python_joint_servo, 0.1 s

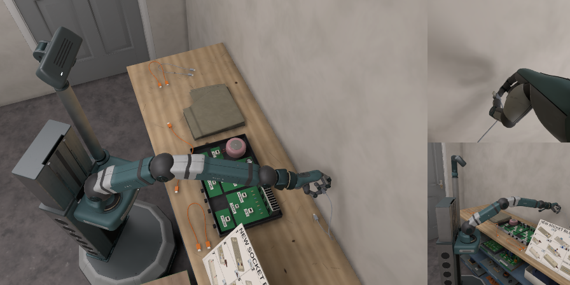R joints -13 50 50 1 -36, 899 191 258, 76 -18 -63, 59 62 53, 2, tips 18 34 106, 18 57 108, 7 45 62. Torso joints 486. Base. Camera 674 -448 1410, -16 53 -83, 96 30 0
arm.servo_j([-0.232, 0.864, 0.878, 0.015, -0.620])
arm.gripper.move(0.002)
arm.move_thumb(0.018, 0.034, 0.106)
arm.move_index(0.018, 0.057, 0.108)
arm.move_middle(0.007, 0.045, 0.062)
torso.move(0.486)
base.move(0.000, 0.000, 0.000)

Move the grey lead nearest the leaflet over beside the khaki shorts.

arm.servo_j([-0.240, 0.836, 0.886, -0.139, -0.623])
arm.gripper.move(0.000)
arm.move_thumb(0.018, 0.047, 0.100)
arm.move_index(0.021, 0.044, 0.098)
